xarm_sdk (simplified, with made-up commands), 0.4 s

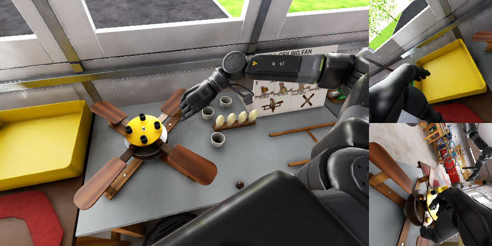R 388 -226 197, 35 29 -89, -34 92 17, 27, tips 15 18 124, 15 75 125, 6 43 74, -10 40 66, -21 39 60. L 445 350 326, 0 0 -100, -100 0 0, 96, tips 15 12 123, 21 -106 124, 4 -106 125, -13 -107 122, -28 -104 102. Base. Head -28 52. Camera 58 -36 643, 54 -29 -79, -47 -88 0
right.set_servo_cartesian([388.1, -226.2, 196.7, 169.1, 25.2, -164.3])
right.set_gripper_position(237)
right.move_thumb(15.4, 17.7, 123.9)
right.move_index(15.4, 75.5, 125.2)
right.move_middle(6.0, 43.3, 74.0)
right.move_ring(-9.7, 40.5, 66.2)
right.move_little(-21.0, 38.7, 60.0)
left.set_servo_cartesian([444.9, 349.8, 325.9, 180.0, -0.1, -90.0])
left.set_gripper_position(850)
left.move_thumb(15.0, 12.0, 123.1)
left.move_index(21.1, -105.7, 124.2)
left.move_middle(4.0, -106.2, 125.3)
left.move_ring(-12.5, -106.9, 121.5)
left.move_little(-28.1, -104.4, 102.2)
base.move(0.0, 0.0, 0.0)
head.move(-28.0, 52.1)

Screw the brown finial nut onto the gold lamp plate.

right.set_servo_cartesian([350.8, -333.4, 178.5, 173.6, 15.9, -138.0])
right.set_gripper_position(239)
right.move_thumb(15.8, 17.3, 123.9)
right.move_index(15.4, 75.4, 125.1)
right.move_middle(5.9, 43.4, 73.4)
right.move_little(-20.7, 38.6, 60.0)
left.set_servo_cartesian([446.0, 350.4, 325.2, 179.9, -0.1, -89.9])
base.move(0.2, 0.1, 0.0)
head.move(-27.9, 52.0)
